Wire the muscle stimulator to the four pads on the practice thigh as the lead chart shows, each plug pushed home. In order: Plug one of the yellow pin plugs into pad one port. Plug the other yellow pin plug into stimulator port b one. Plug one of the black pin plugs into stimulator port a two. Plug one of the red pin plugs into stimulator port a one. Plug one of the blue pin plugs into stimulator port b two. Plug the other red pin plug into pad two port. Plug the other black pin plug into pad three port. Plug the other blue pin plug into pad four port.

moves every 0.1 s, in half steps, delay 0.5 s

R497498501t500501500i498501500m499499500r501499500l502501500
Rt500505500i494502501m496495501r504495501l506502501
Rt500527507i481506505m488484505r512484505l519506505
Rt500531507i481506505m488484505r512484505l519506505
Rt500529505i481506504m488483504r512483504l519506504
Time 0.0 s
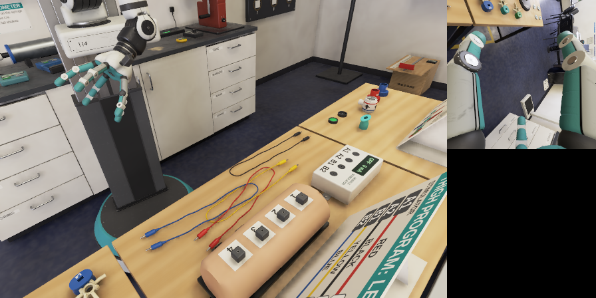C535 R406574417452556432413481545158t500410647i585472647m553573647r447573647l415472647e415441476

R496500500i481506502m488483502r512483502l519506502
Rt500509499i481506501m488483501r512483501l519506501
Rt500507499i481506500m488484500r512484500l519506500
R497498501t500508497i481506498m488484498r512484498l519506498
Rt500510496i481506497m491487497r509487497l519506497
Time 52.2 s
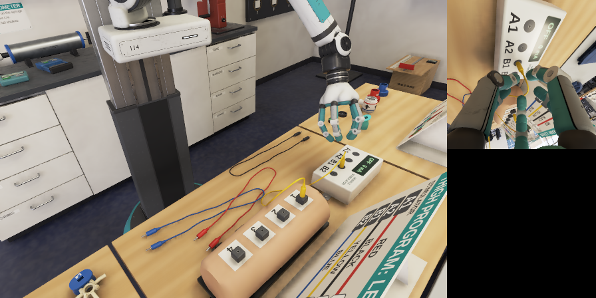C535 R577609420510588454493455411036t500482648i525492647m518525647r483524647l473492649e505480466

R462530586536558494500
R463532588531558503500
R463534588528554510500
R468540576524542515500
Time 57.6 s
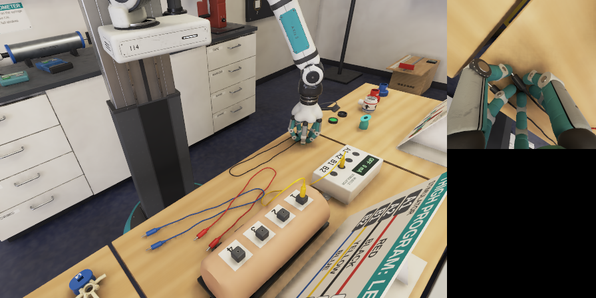C535 R565643462501600502419502442034t500463646i515495648m511515647r489515647l485495647e510494470

hold
R497496501t500502500
R497490501l507501497
R498478499t500500501i494500497
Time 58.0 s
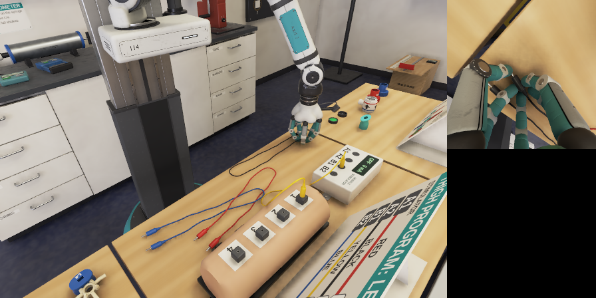C535 R565643462501600502419502442035t500464646i512497647m511516646r488516647l487496647e510494470

R498462499
R497454501
R497454501
R497466501
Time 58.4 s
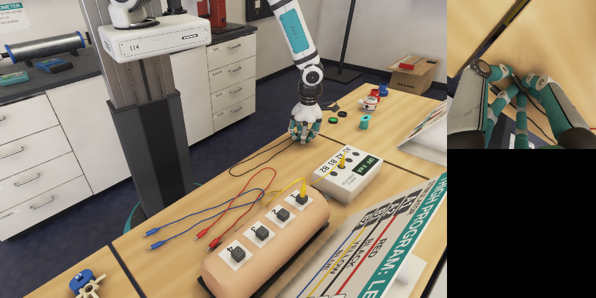C535 R565642462501600502419502442034t500465646i512497647m512516646r488516647l488497647e510493470

R497482501
hold
hold
Rt500509500m497496500r503496500
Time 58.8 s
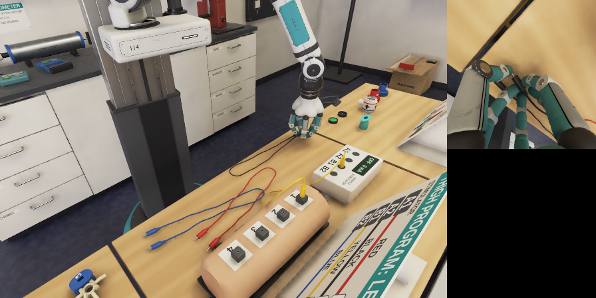C535 R565635462501600502419502442035t500465647i512497647m512516646r488516647l488497647e508486470

Rt500507502
Rt500508501
Rt500508500m497496500r503496500
Rt500509500m497496500r503496500
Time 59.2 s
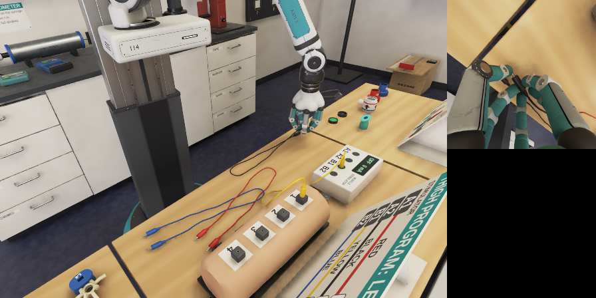C535 R565632462501600502419502442035t500465647i512497647m512516646r488516647l488497647e507484471

Rt500509500
Rt500509500m498496500r503496500
hold
hold
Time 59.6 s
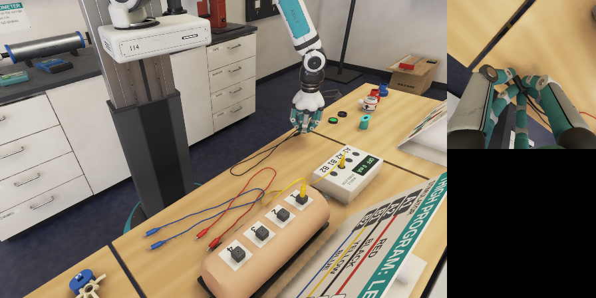C535 R565632462501600502419502442024t500472649i512498647m509513647r491513647l488497647e507484470

hold
hold
Rt500520491
hold
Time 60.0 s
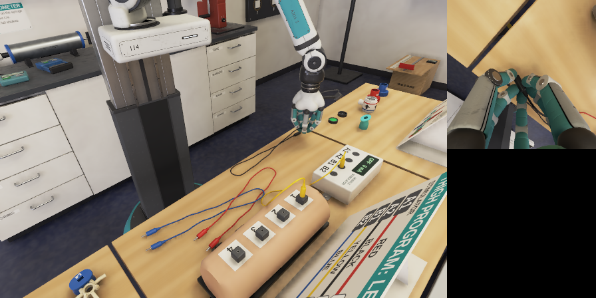C535 R565632462501600502419502442021t500475652i512498647m508512649r492512649l488498647e507484470

Rt500518492
Rt500502499i493503496m496495497r504494497l506502497
Ri492504496m494494497r505494497l506503497
Rt500501499m494494496r505494496
Ri493505495l506504496
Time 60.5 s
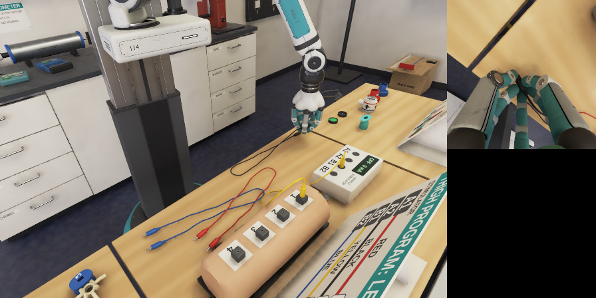C535 R565632462501600502419502442012t500487647i512496647m509512649r492512649l489497647e507484470

hold
hold
hold
hold
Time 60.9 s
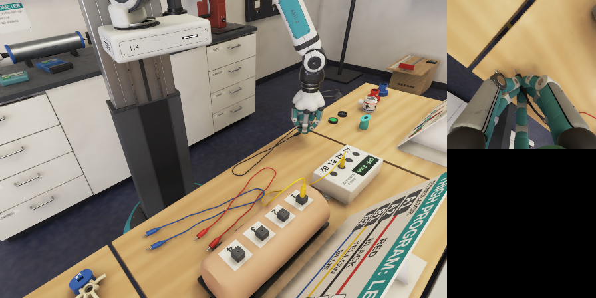C535 R565632462501600502419502442011t500488646i511497647m508511649r492511649l489497647e507484470

Rt500506500m494491495r505491495
hold
Rt500507499
Rt500508498
Rt500510497i493502496r506492495
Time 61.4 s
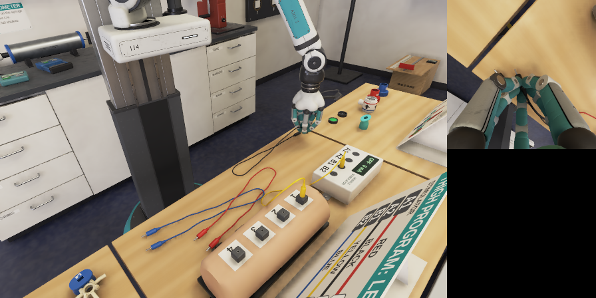C535 R565632462501600502419502442011t500488646i511498646m508512649r492512649l489498647e507484470

Rt500511495
hold
hold
hold
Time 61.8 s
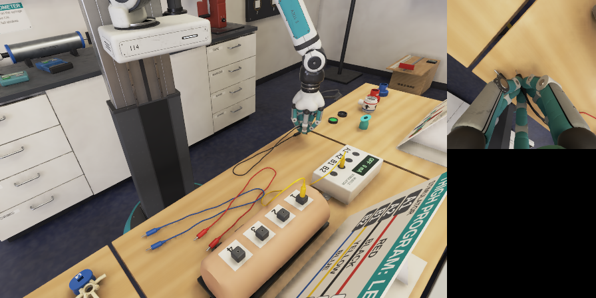C535 R565632462501600502419502442010t500490648i511499646m508512649r492512649l489498647e507484470

hold
R499476497499498497500
R501454494497494497500
R505440478496484489500
